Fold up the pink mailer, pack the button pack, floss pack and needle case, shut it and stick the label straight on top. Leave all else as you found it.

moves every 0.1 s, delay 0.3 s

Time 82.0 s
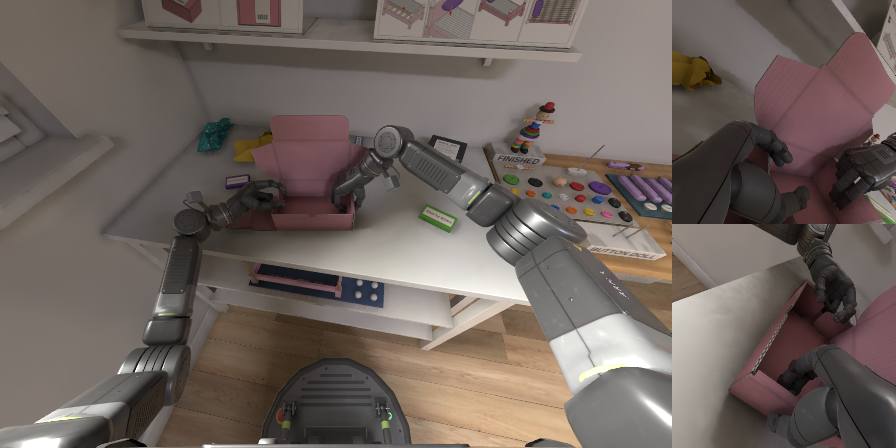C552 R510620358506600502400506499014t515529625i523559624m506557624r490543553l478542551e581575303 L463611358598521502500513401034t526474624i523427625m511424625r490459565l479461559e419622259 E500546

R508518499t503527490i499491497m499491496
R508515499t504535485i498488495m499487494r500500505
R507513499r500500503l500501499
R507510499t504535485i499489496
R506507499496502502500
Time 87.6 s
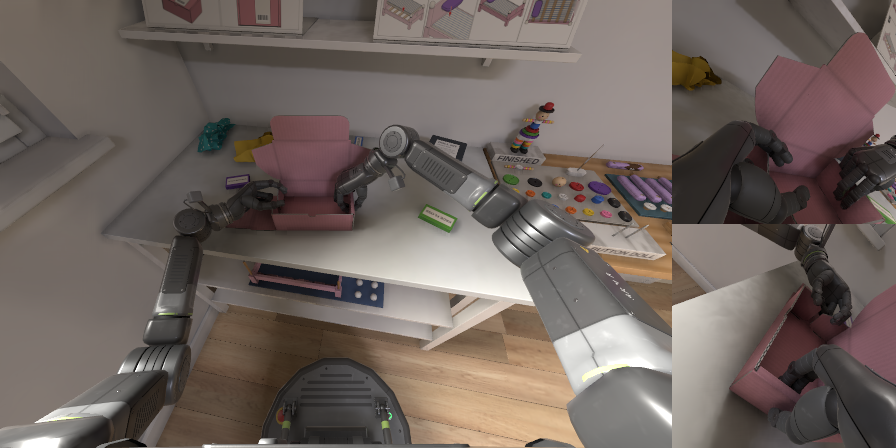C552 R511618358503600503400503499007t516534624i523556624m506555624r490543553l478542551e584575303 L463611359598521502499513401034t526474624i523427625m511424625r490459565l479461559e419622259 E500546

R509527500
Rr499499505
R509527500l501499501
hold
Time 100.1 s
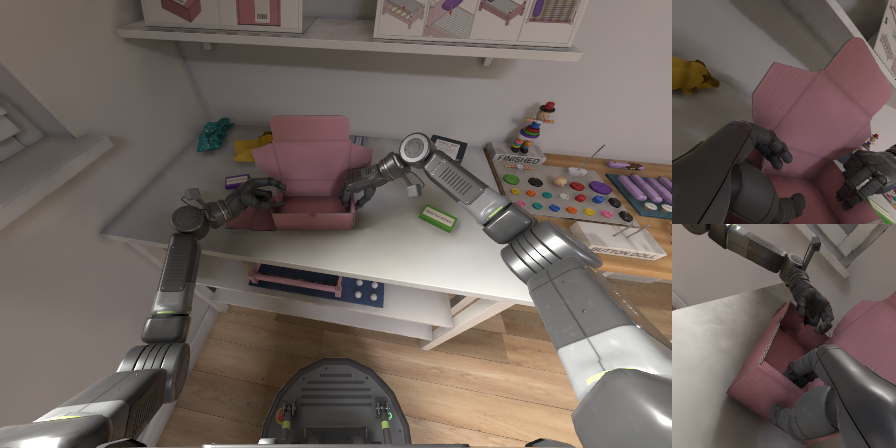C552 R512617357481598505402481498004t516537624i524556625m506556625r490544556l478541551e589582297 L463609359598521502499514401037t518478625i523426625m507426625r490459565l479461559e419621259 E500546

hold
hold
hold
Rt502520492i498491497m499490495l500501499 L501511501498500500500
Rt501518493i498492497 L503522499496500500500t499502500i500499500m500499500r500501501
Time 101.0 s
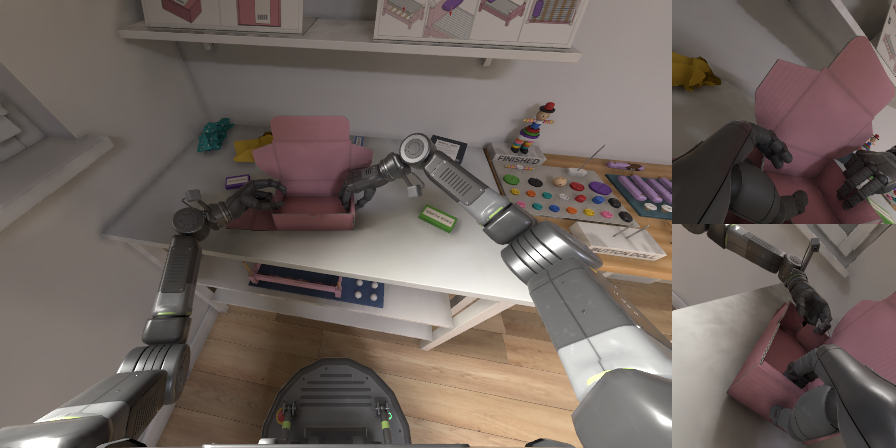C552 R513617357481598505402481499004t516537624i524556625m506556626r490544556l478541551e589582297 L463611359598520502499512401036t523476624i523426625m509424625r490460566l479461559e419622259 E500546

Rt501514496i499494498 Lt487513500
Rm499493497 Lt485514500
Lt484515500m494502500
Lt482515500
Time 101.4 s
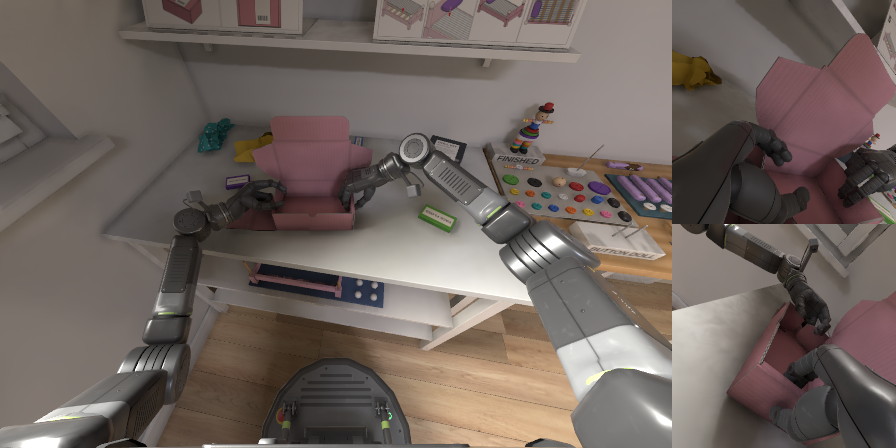C552 R512617358481598505402481499005t515537624i524556625m507556625r490544556l478542550e589582298 L463611359598521502499513401037t525476624i523425625m510423625r490460566l479461560e419622260 E500546

Lt480515499m494502500
Lt479514499
Lt477514498
Lt476514497m494501500
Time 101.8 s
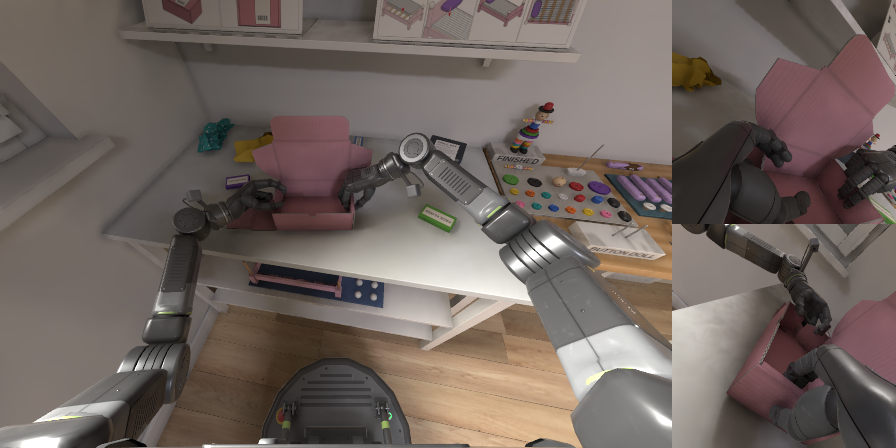C552 R512617358481598504402481499005t515537624i524556625m506556626r490544556l478542550e588582298 L462610359598521502499513401040t523480624i523424625m508424625r490460566l479461560e419622260 E500546

L504521499t475513496
R506531499 Lt475513496r500499500
Lt475514496
Lt479516497
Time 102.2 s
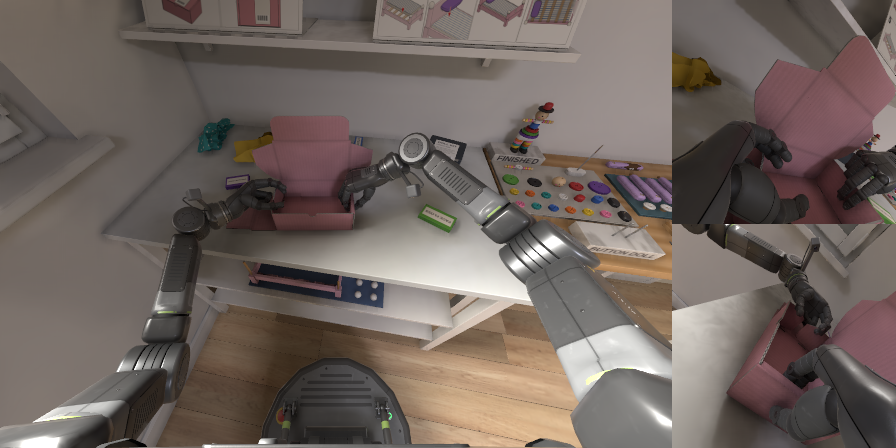C552 R512617358481598504402481499005t515537624i524556625m506556626r490544556l478542550e588582298 L462610359598521502499512401041t520481625i523424625m507425625r490460566l479461560e419621260 E500546

Lt493504500i500502500m499501500l500500499
Lt497497499i500504499m500503499r500500498l500500498
Lt497492498i500505499m500504498r500500497l500500497
Lt493495499i500502500m498503499
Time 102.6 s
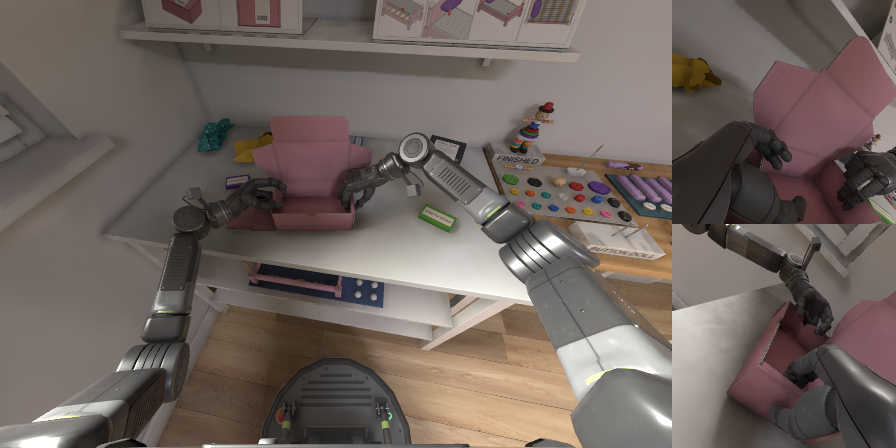C552 R512617358481598504402481499005t515537624i524556625m506556626r490544556l478542550e588582298 L463610360598521502500512401041t518481624i523425625m506426625r490459565l479461560e418621260 E500546

Lt491500500i500499500m497502500r500500497l501499498
Lt491503501r500500497l501499498
Rt501516494i498493497m500492496 Lt490504501i500498500m496502500l500500498
Rt502523490i498489496m499488494l501500501 L503516501t490505501m496502500r499499498
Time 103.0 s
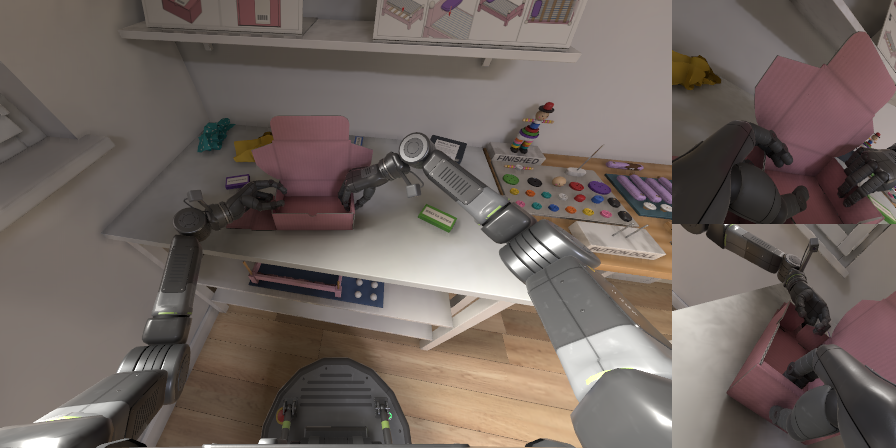C552 R512617358481598504402481499005t515537624i524556625m506556626r490544556l478542550e588582298 L463611359598521502499512401032t525474623i523429625m510424624r490459563l479460557e419622260 E500546

Rt503525489i498488495m499487493 L504514501i500498500r499499500
R506531498493501498500 L505514501t490505500m496502500r500500502l500500501
R506530498491501498500t502525489 L504513501l501500502
R507530498489500498500 L504513501t491505500m496501500r500501502
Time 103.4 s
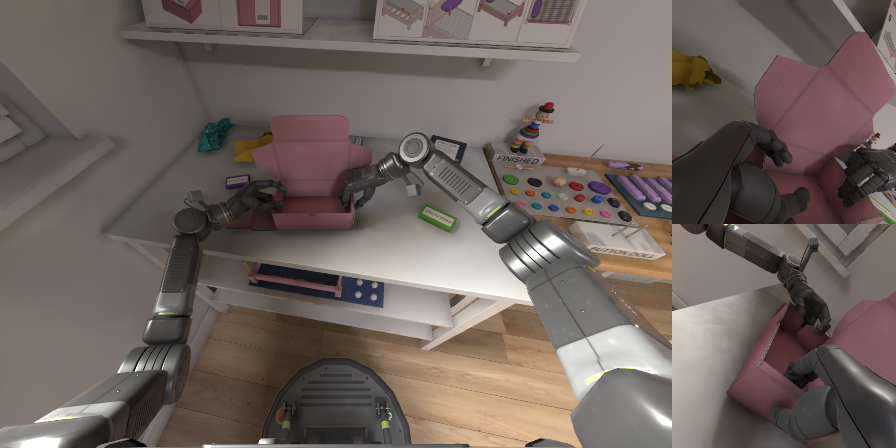C552 R512617358481598504402481499004t516537624i524556625m506556625r490544556l478541551e588582298 L463611359598521502499512401035t525475624i523427625m510423625r490459560l479460555e419622259 E500546

R506530498489501497500 L504512500t491505501i500499501r500500502l500500502
R507530498489501497500 Lr500500502
R507530498489501498500 L503512501
R507530498489501498500 L503512501t492505500
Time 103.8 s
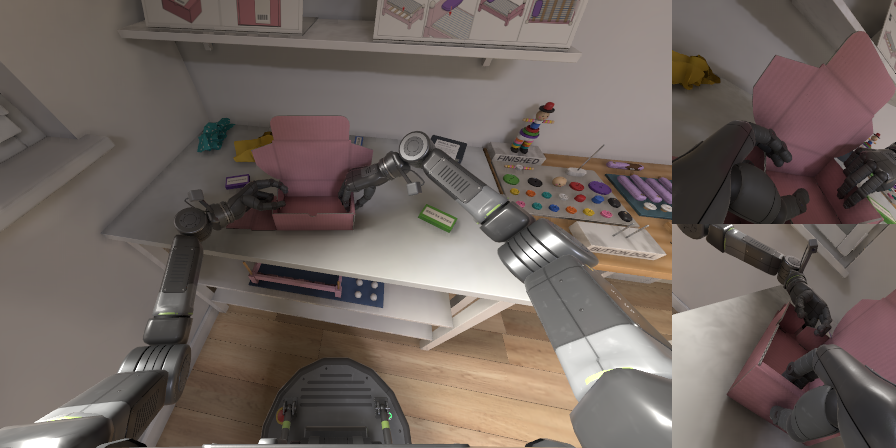C552 R512617357480598501402480499004t515537624i525556625m506556625r490544555l478542551e588582298 L464611359598521502499512401037t524476624i523425625m509423625r490459562l479460556e419622259 E500546

R507530498 Lr500500501l501501501
hold
hold
R507530498492501498500 L502501501t493503500i500505499m498507500
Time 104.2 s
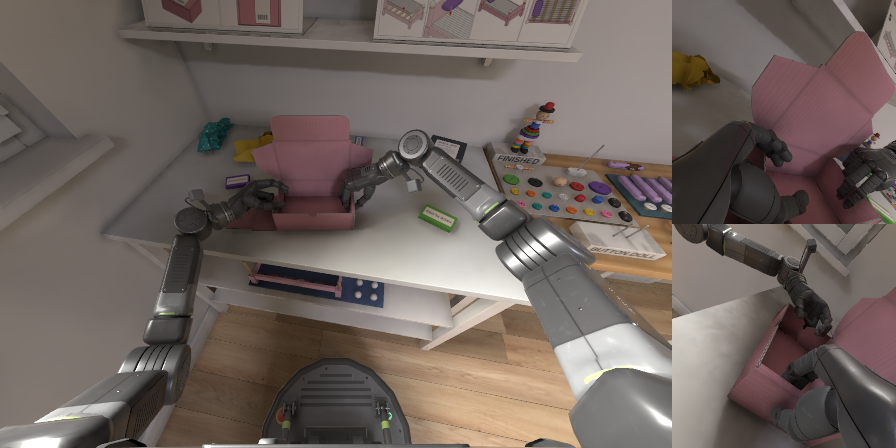C552 R512617357481598499402481499004t514536624i524555625m506555625r490544555l478541551e587582299 L464610359598521502499512401038t523477624i523424626m509423625r490459564l478460558e419622259 E500546

R506530498t504523491i497491497m499490495 L502489500t493497499i500507499m497510499r500500499l500500499
Rt503522492 L504476495499501502500t496491498i500509499m498511498r500500497l500500498
R506530498t503521492i498492497m500491496 L506468491502501506500t499489498i499507499m499508498l501500497
R506530498492501498500 L512476490505502511500t500489498i499507499m500506499r500500497
R505530498t503520493 L516488492507502514500t499506502i501497501m500496502r500500504l500500503
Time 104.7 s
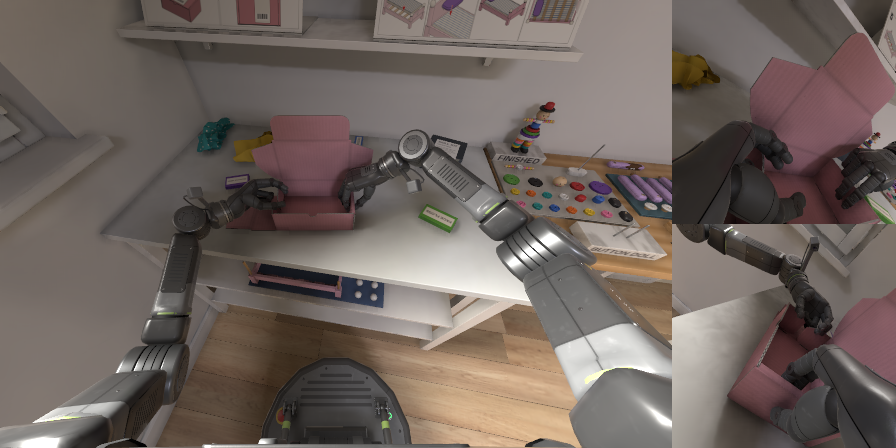C552 R512617357481598499402481499004t514536624i524555625m506555625r490544555l478541551e587581298 L464608358598522501499510401033t517477624i523429625m507429625r490459564l479461558e418621259 E500546

Ri498493497m499492496 L513496497505502511500
Rt503519493 L505500501i501495501r500500503
Lr500500501
R500501502500500500500 L500501502
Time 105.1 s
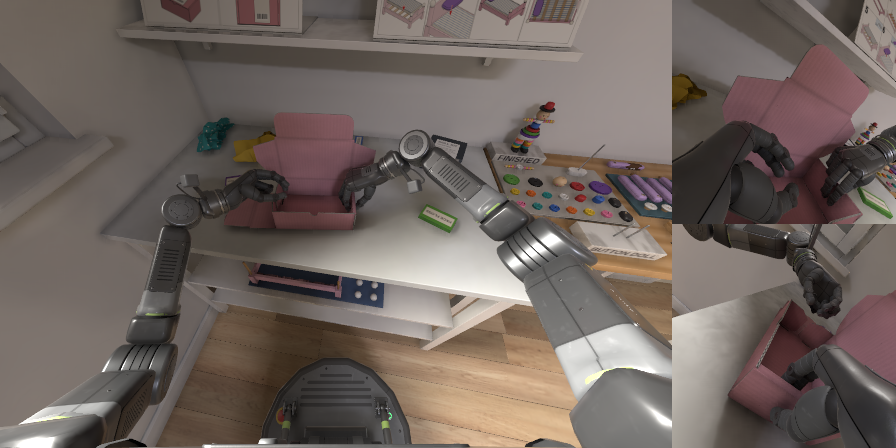C552 R512617357481598499402481499004t514536624i524555625m507555625r490543554l478541551e588582298 L468599353594535501495516401016t516467622i523436624m506436624r490460562l479461557e414619259 E500546

hold
L501500502
R501502499 L501499499
hold
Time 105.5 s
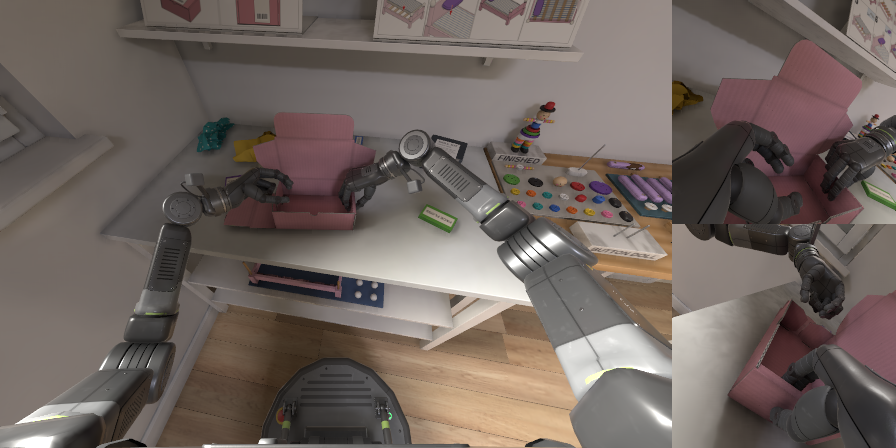C553 R513616356482598500402482499005t515536624i523556625m506556625r490543555l478542551e588581297 L469599352592539501493518402030t515476624i524431625m506431625r490460566l479461559e413619259 E500546

L501500498500500501500
R502507498497500500500 L506498497503501506500
R504514496495501499500 L513494493507502512500
R505522495493501498500 L518492490509503516500
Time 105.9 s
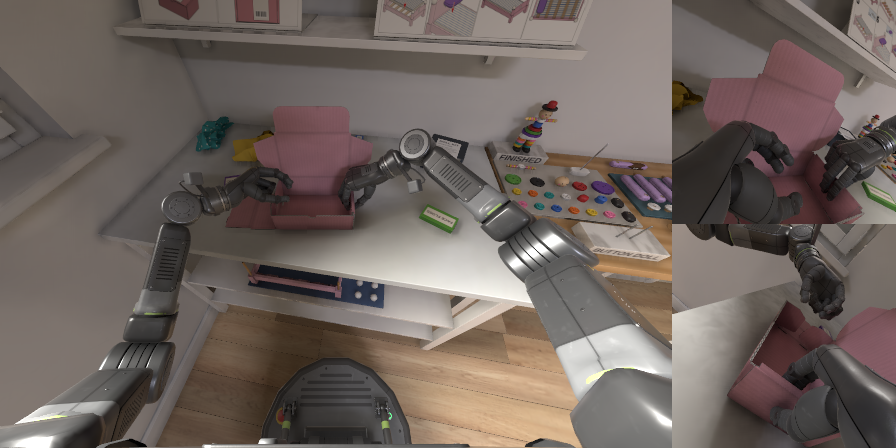C553 R512616356481598500402481499005t514536624i523556625m506555626r490543555l478542551e588581296 L469598352592539501493518402030t515476624i524431625m506431625r490460566l479461560e413618258 E500546

R506529493492501498500 L519492489509503518500
R506531493492500498500 L520493490508503518500
L520495491508503518500
R504531493493500497500 L520495492508503518500
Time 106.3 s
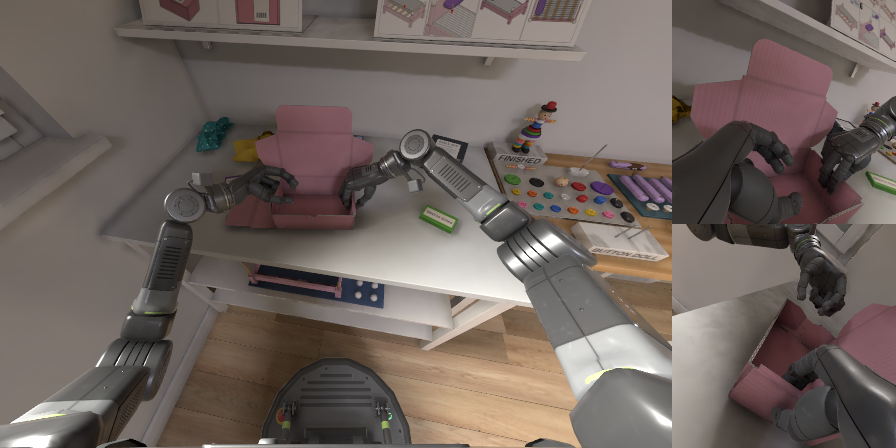C553 R513617356480598498402480500005t514536624i523556625m506555626r490543554l478542551e587582297 L473597350586551502488524404030t515476624i524431625m506431625r490460566l479461560e411617260 E500546

L520495491508503518500
L521495491509503518500
L521496491509503518500
L524500492508501518500
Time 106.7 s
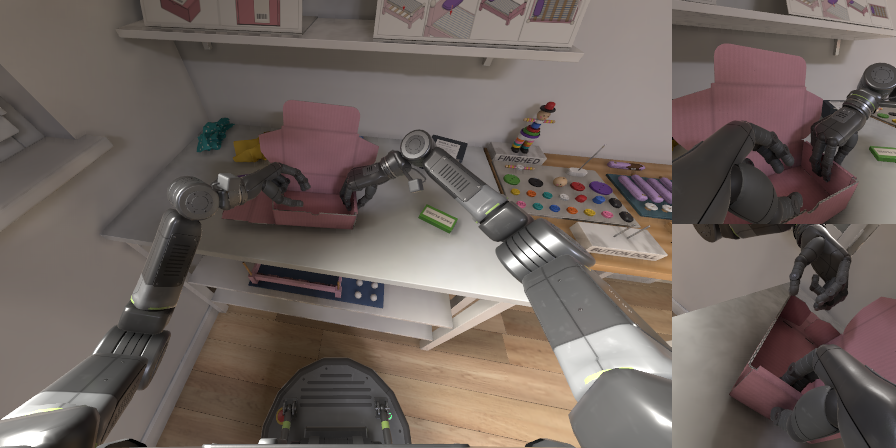C553 R513617357480598498402480501004t514536624i523556625m506555625r490543553l478541551e587582297 L481595346570571507477531408030t515476624i524431625m506431625r490460566l479461560e410614265 E500546

L529506492508499518500
L532510492509497518500
L532510492509497517500
L532510492509497517500
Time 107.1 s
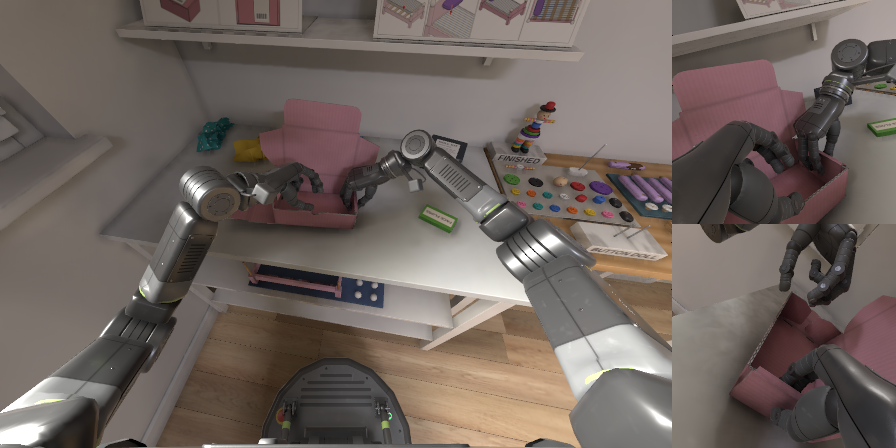C553 R513617357480598498402480501004t514536624i523556625m506555625r490543553l478541551e587582297 L489594342549586515465535413030t515476624i524431625m506431625r490460566l479461560e412611272 E500546

L532511492509496517500
L530516497509496515500
L526523504507497512500
L517520506504499507500
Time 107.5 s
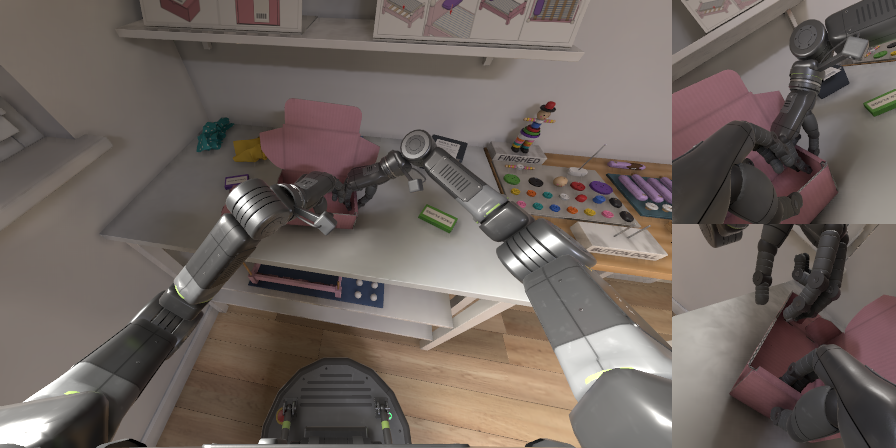C553 R513617357480598498402480501004t514536624i523556625m506555625r490543553l478541551e587582297 L501598338526592528460537416030t515476624i524431625m506431625r490460566l479461560e423611278 E500546

L507511504501500503500
hold
hold
hold
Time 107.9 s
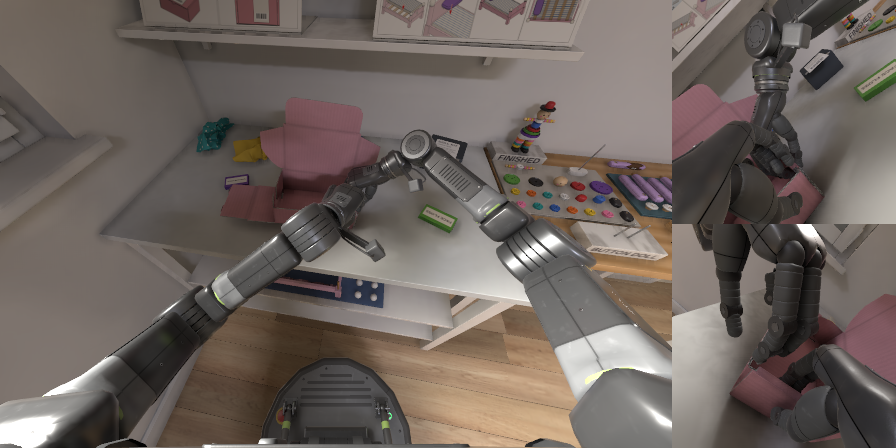C553 R513617357480598498402480501004t514536624i523556625m506556625r490543553l478541551e587582297 L511606338508592538457538418030t515476624i524431625m506431625r490460566l479461560e432612280 E500546

hold
hold
L499501503
L499502504
L499502504
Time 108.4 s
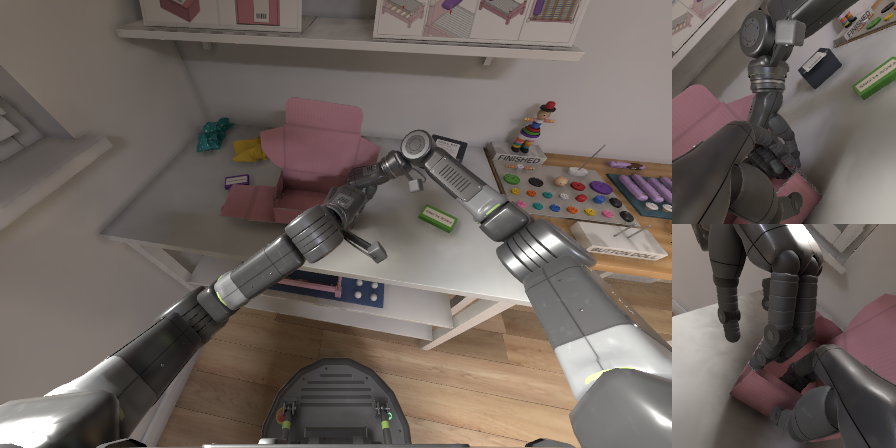C553 R513617357480598498402480501004t514536624i523556625m506556625r490543553l478541551e587582297 L511606338508592538456538418030t515476624i524431625m506431625r490460566l479461560e433613280 E500546

hold
hold
R502529494493501497500 L499500502500502500500
R502528495494503497500 L499500503500503500500
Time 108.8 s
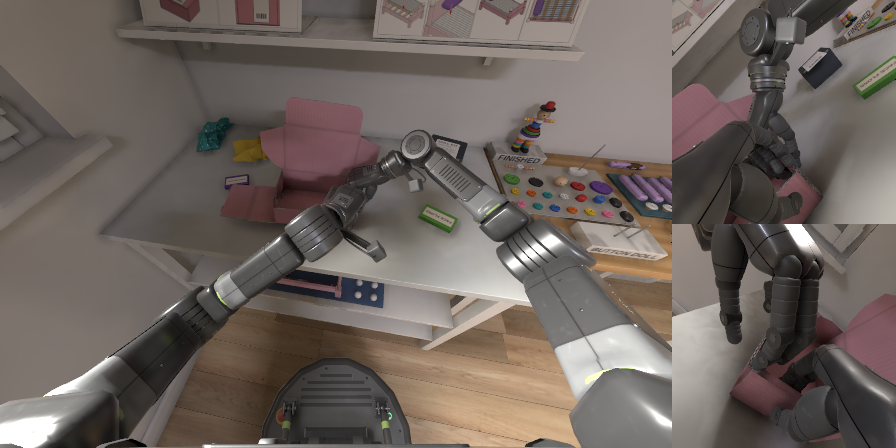C553 R513617357480598498402480501004t514536624i523556625m506556625r490543553l478541551e587582297 L511607339508592538456538418030t515476624i524431625m506431625r490460566l479461560e432612280 E500546

R501526495494504497500 L498500504500504500500
R501525496494504498500 L499500504500504500500
R501523497495504498500 L498500503500504500500
R501522498496504498500 L498500503499505500500
R500521498495504498500 L498500503499505500500
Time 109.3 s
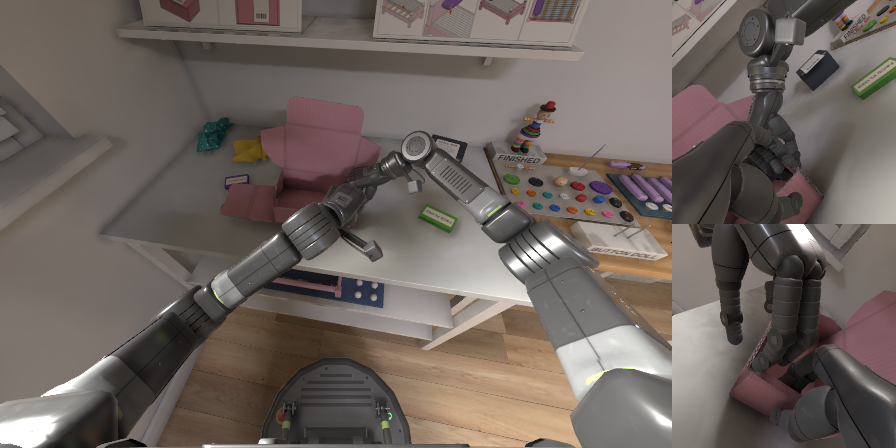C553 R513617357480598499402480505004t514536624i523555625m506556625r490543553l478541551e588582297 L511606339509592538453538420030t515476624i524431625m506431625r490460566l479461560e431612280 E500546

R500519499495504498500 L498500504500504500500
R500519499496503499500
hold
hold
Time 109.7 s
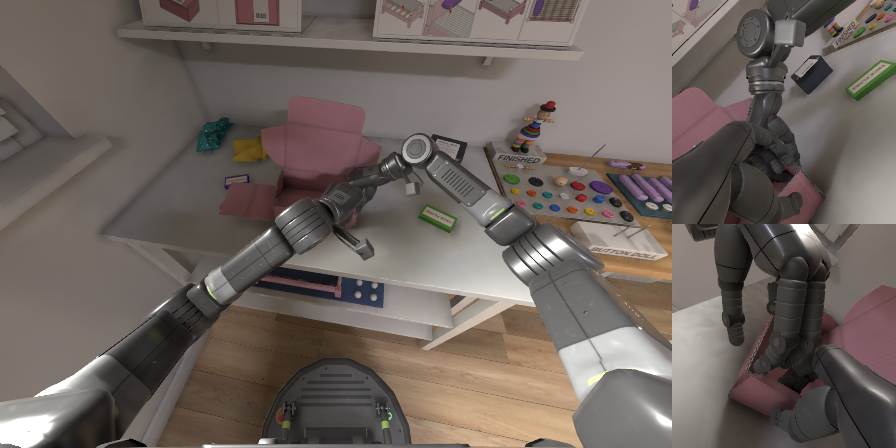C553 R513617357481598500402481510004t514536624i523554625m506556625r490543553l478542551e590583296 L510606340511592537448537423030t515476624i524431625m506431625r490460566l479461560e428611281 E500546

hold
hold
hold
L500502501
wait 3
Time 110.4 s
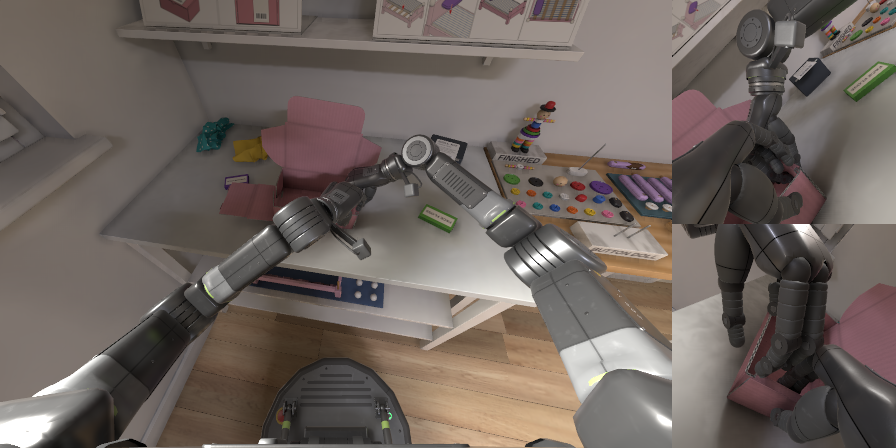C553 R513617357480598501403480512004t513535624i523554624m506556625r490543553l478542551e590583295 L510606340512592537447538424030t515476624i524431625m506431625r490460566l479461560e427611281 E500546

R499516499496497497500t503516495i500496499m500493497l500500499 L500500502499497499500
R499513499497494496500t503513496i500497499m500494497 L501500502499494499500
R498510498498493496500t502511497i500498499m500495498 L501500502499493499500
R499507498499493497500t502510497i500498499m500496498 L501499501500493500500
R500505498498495500500t502509498i500498500l501500501 L501499500500495500500
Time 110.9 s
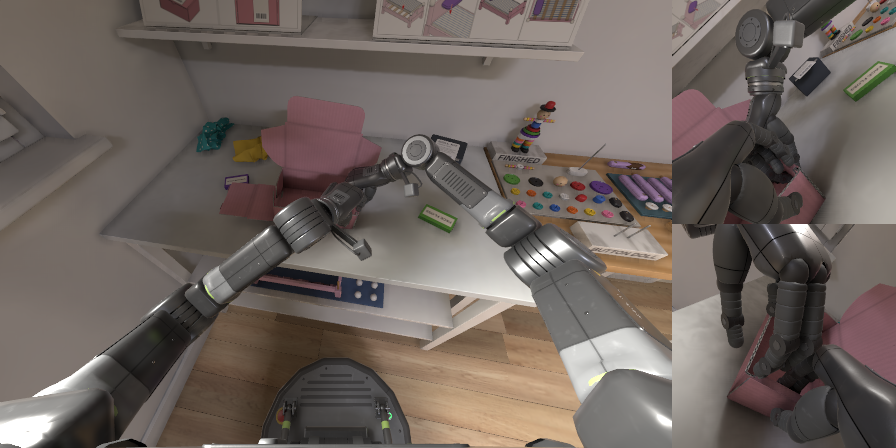C553 R513617357482598501402482509005t513535624i523554625m506556625r490543554l478542551e589582296 L510606340512592537449538423030t515476624i524431625m506431625r490460566l479461560e429611280 E500546

R501504498498498502500t501508498i499498499r500499503e500500500
R501502498498500504500t501507498m500496498l501500502
R501501498498500504500m500497499r500499503l501499502
R502501498498500503500t501506498
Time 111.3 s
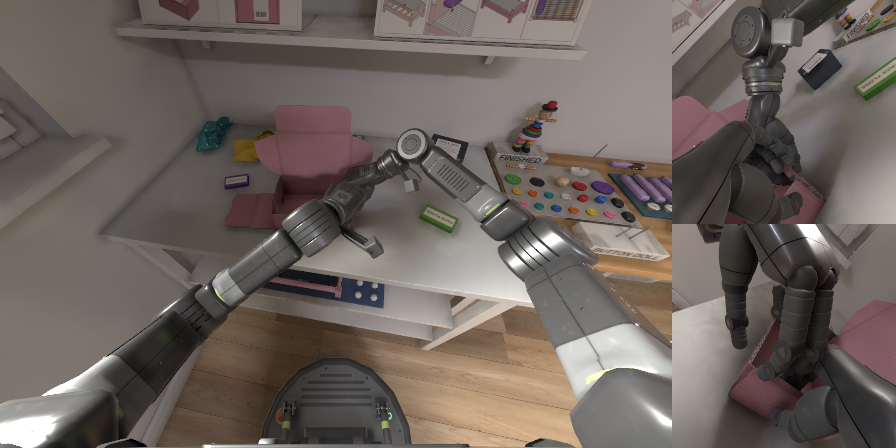C553 R512616356484599500401484501006t514536624i524556625m506556625r490543555l478542551e587581296 L511606340509592537455537419030t515476624i524431625m506431625r490460566l479461560e432612279 E500546

Rr500499502
Rl500500501
Rt502506499r500499502
hold
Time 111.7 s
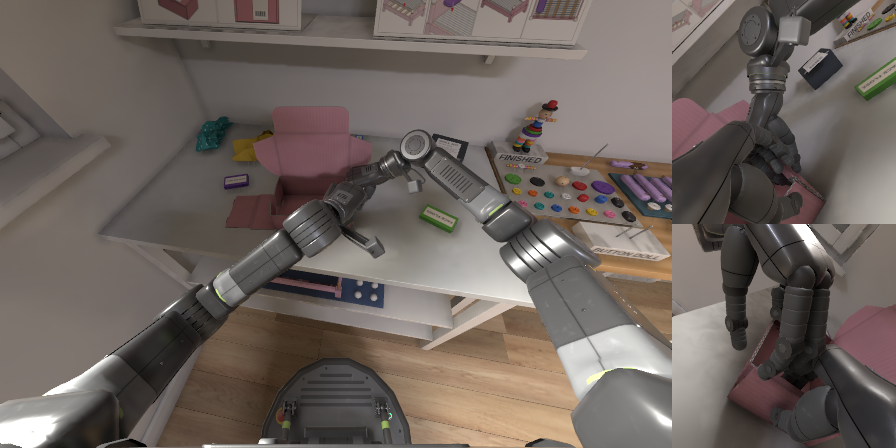C553 R512616355479598499402479501006t514535624i523557625m507557626r490542558l479541553e588582295 L511606339509592537456537419030t515476624i524431625m506431625r490460566l479461560e432612279 E500546

hold
hold
Rm499496498 L500499498
hold
L500499498
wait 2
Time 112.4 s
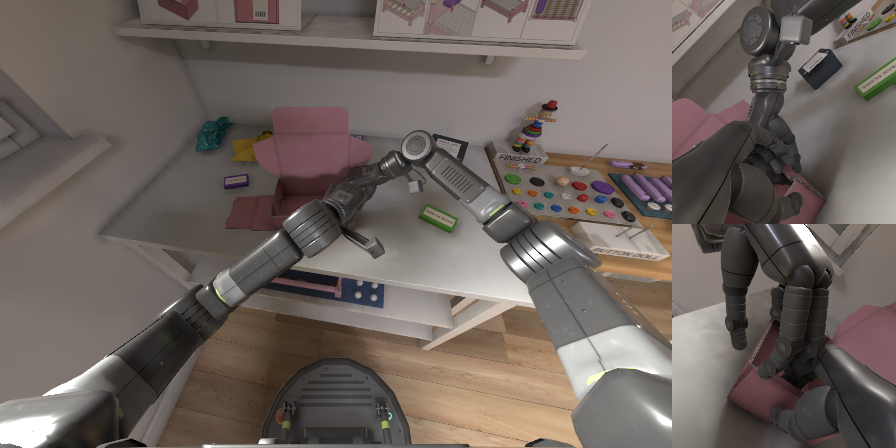C553 R512616355478598499402478501006t514535625i523557625m506557626r490541559l478541554e588582295 L511606339509592537456537419030t515476624i524431625m506431625r490460566l479461560e432612279 E500546

L499503499
L499506499
L499508499
R500502499 L499508499
L499508499
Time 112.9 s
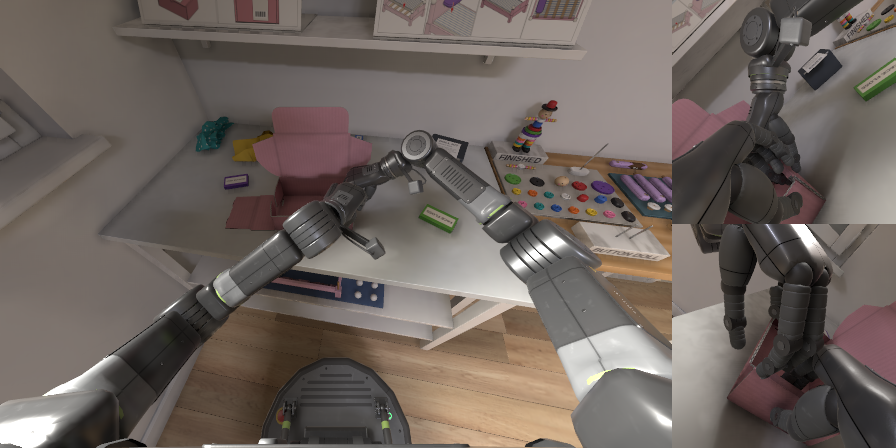C553 R512616356478598499402478501006t514535625i523557625m506557626r490541559l478541554e588582295 L511606339509592537456537419030t515476624i524431625m506431625r490460566l479461560e432612278 E500546

L499509500
L499510500
L499511500
L499511499m501500502
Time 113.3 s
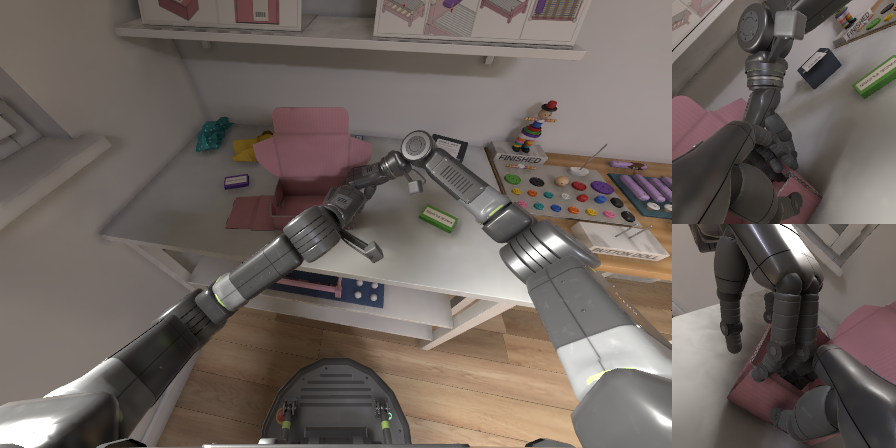C553 R512616356478598499402478501006t514535625i523557625m506557626r490541559l478541554e588582296 L511608339510592539456539419030t515476624i524431625m506430624r490460566l479461560e431613278 E500546

hold
Lm501501503
Ri500498500m500495498l501500501
L499511500m500501503
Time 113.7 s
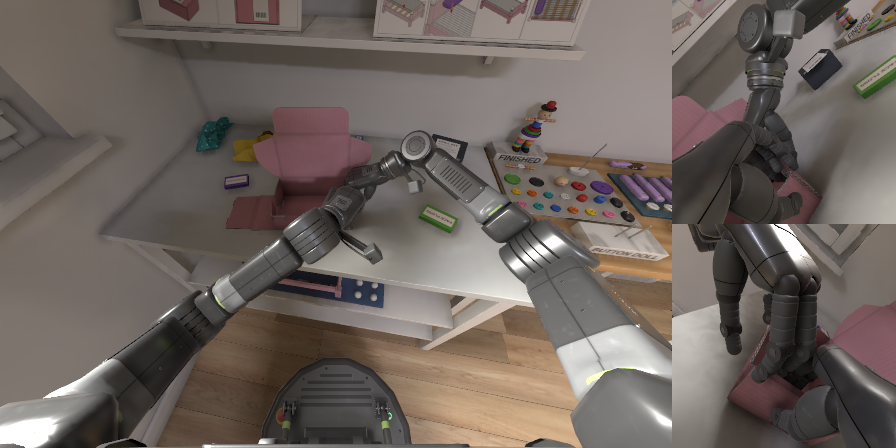C553 R512616356478598499402479501006t513535625i523557625m506557626r490541559l478541554e588582296 L511608340510591540456540420030t515476624i524431625m506430624r490460566l479461560e431614277 E500546

R501505499t503510497i500496499m500494497 Lm500501503
R503512499t503514496i499494498m500492496r500501500l500500499
R504517499t503514495m500491495r500501498l500500498 Lm500501503
R504520498t503514495m499493496
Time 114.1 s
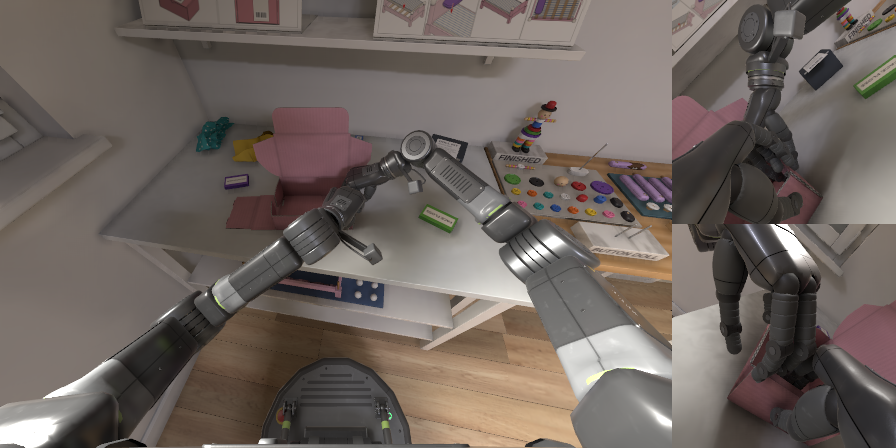C553 R512616356478598499402478501006t513536625i524557626m506557626r490541559l479540555e588582296 L511608340510591540456540420030t515476624i524431625m506430624r490460566l479461560e431614277 E500546

R504522498r500500498l500501498
R505525498m499493497l500501498 Lm500503502
R505526498
Lm500504501
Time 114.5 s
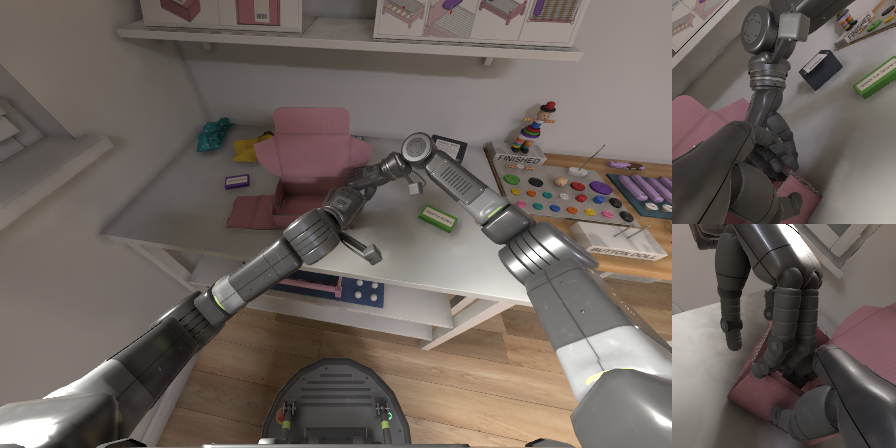C552 R512617357477597501403477501005t514536624i524556625m507556626r490543558l478541553e588583297 L511608340510591540456541420031t515476624i524431625m506429626r490460566l479461560e431614278 E500546

hold
Lm500505500
Lm500506500
R504525498t501510497i499496498m500495497r500499499 Lt500503500i500497500m500503500
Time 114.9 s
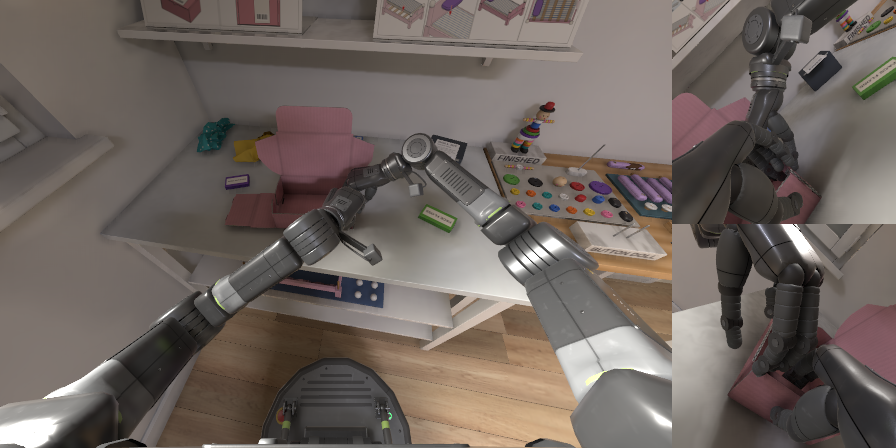C552 R513617358477597502403477500005t514537624i524556625m506556626r490544557l478541551e588583297 L511608340511591540456541420031t515476624i524431625m507428627r490460566l479461560e431614278 E500546

R504521498496501498500t500504499i500499499m500498499r500499500 L499510502t500505500i500495500m499500500
R503517498497501499500t500499500i500501500m500501500r500500501 L499507501497500501500
R503513498t500499500i500501500m500501500 L499505501498500501500m500500501
R502509498497500499500t500498500i500502500m500502500 L499502501499500500500m500500501
R502504498497500500500t500498500i500502500m500502500 L499500500500500500500m500499501
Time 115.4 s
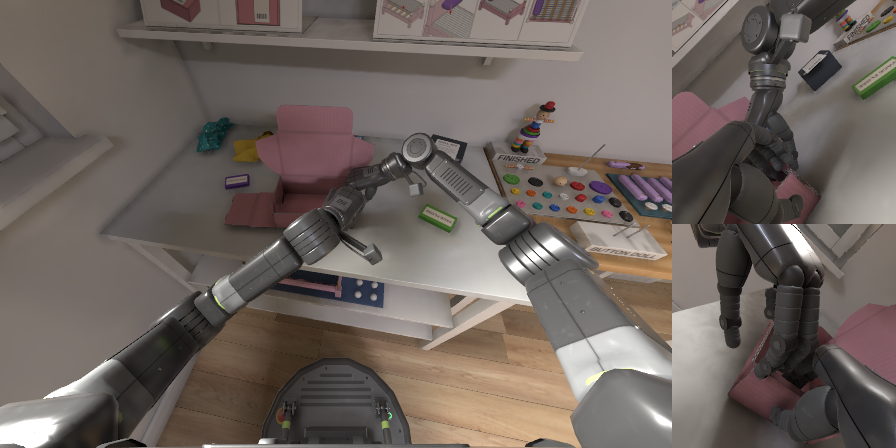C552 R513617357477597502403477500006t514536624i524557625m507557626r490544557l478541551e588583297 L511608340510591540456540420037t515479624i524427625m507427625r490460566l479461560e431614278 E500546

R501500498498500500500t500494500i500506500m500506500r500499501l500499501 L499497499
R502494498t501490500i500511500m500511500r500498503l500499504 L498487497m500498500
R501485498t501491500r500495506l500499503 L494476494
R500469499r500498505l501499506 L479469491e487489508
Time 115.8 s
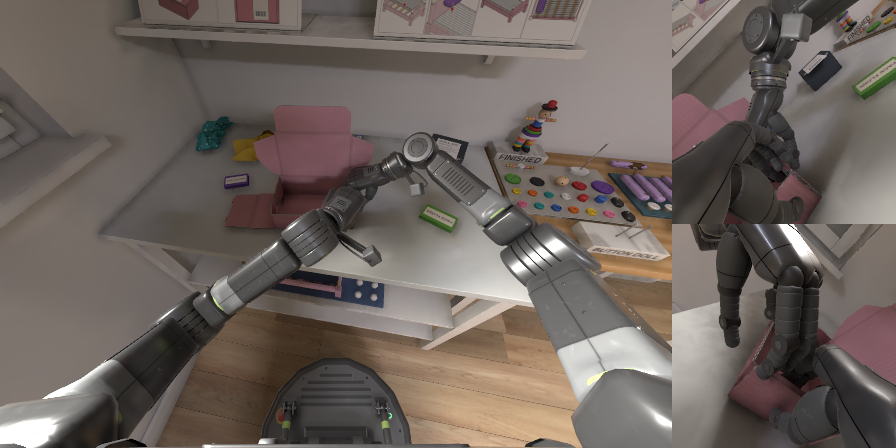C553 R513616356477597501403477500012t514533624i524560625m507560626r490545557l478541551e589583295 L511608338511591540456541420039t515481624i524426625m506427626r490460566l479461560e431614276 E500546

R499461499499501500500r500500502l501499504 L464470491500501499500e472488504
R494470499498507499500r500500502l501499504 L459481498500505499500
R488489499495514497500e502490503 L463493506500509498500
R486499500493518496500 L466499510500510497500
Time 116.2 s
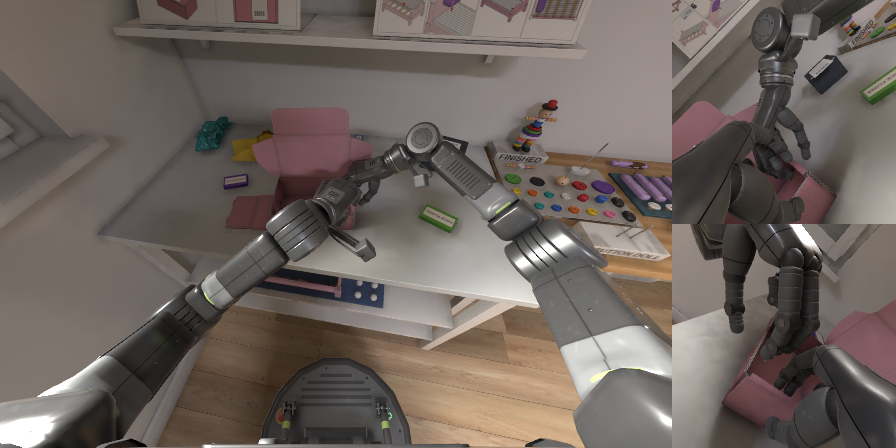C553 R513608355477597500403477501031t515524624i524570625m507570626r490541563l478540557e589581295 L505599336511591540456541420040t515481624i524426625m506426626r490460566l479461560e429611279 E500546

R486499500493519495500r500499501 L467500511501511497500
R486500499494519495500 L468500510501511498500
R486498500494518496500r500500501 L468500510500511498500
R487499500494518496500 L467500511500511497500
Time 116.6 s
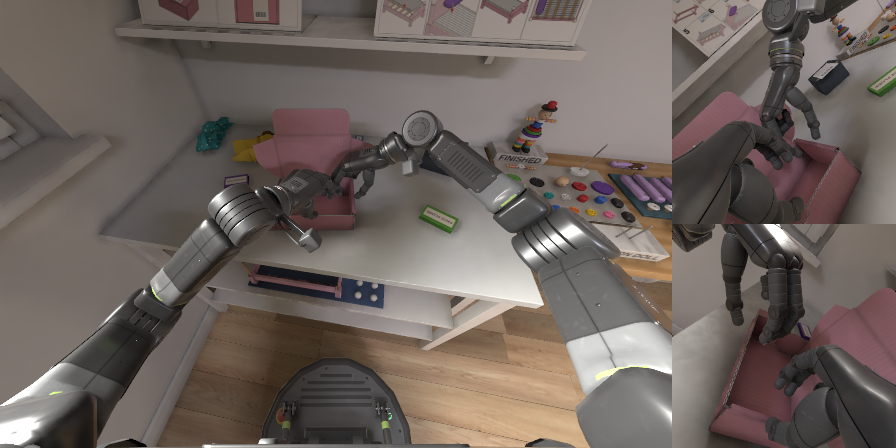C553 R509604355481598497404482522032t515523624i524570625m507570626r490541565l479539559e591576297 L490595339518590539448542426040t515481624i524426625m506426626r490460566l479461560e412607275 E500546

R487499500493519496500 L467500512500511497500
R487499500494519496500 L468499511500511497500
R487500499494518496500 L468500511500511497500
R489506499494517497500 L463501512501512497500
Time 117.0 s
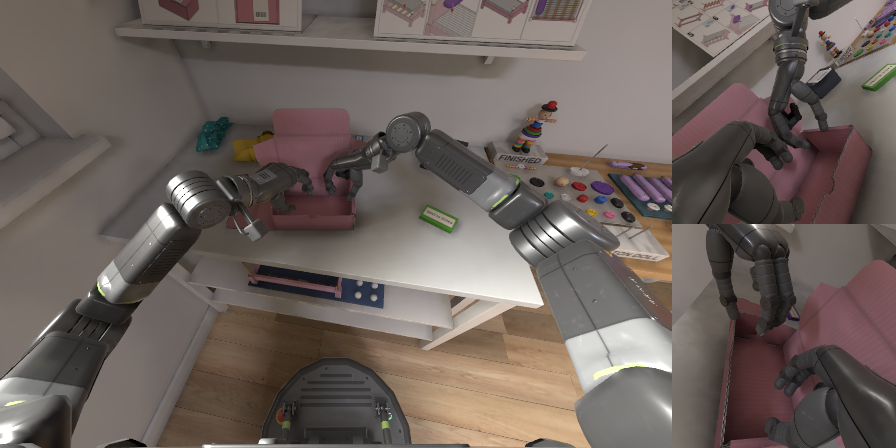C553 R504603356486599492412492547032t515523624i524570625m507570626r490540566l479539560e589573298 L477596343527589536438545436040t515481624i524426625m506426626r490460566l479461560e396601269 E500546

R491513500495515499500 L457504515501514497500
R494522500497513500500 L451505518500517496500e497497500
R495527499498512502500 L448507519500519495500
R497529499498512502500 L448506519501519495500
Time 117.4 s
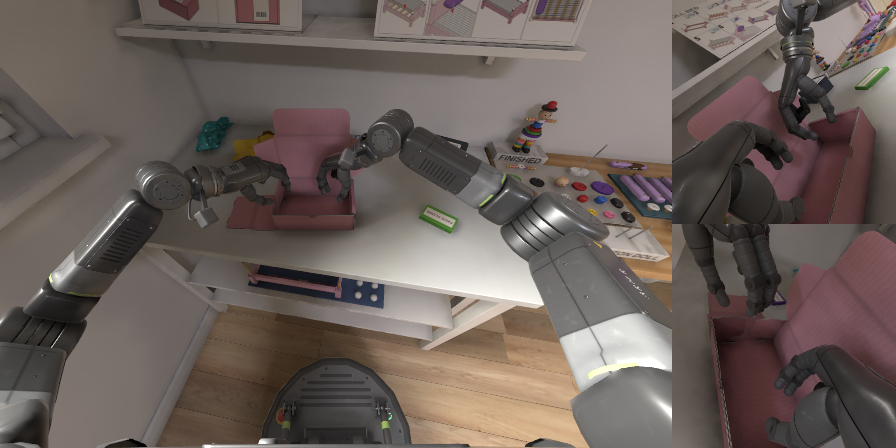C553 R499605356488598487427501568032t515523624i524570625m507570626r490540566l479539560e585571301 L463596349536588531430548447040t515481624i524426625m506426626r490460566l479461560e386593264 E500546

R497529499499511502500e499513495 L449507518502518496500
R498525499499507501500 L458513512501512497500
R500520499500502501500 L468521505500505499500
R501518498 L473527502
